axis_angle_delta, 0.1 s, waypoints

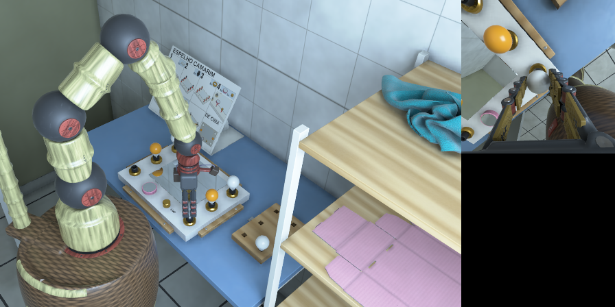R 325 -158 109, 0 0 -100, -89 -46 0, 42. Base. Camera -645 -665 1307, 70 27 -66, 40 -92 5

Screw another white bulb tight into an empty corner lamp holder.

position: 0.0 0.0 -0.1; rotation: 0.00 0.00 -1.00 42.5; gripper: 3.9
base: 0.0 0.0 0.0
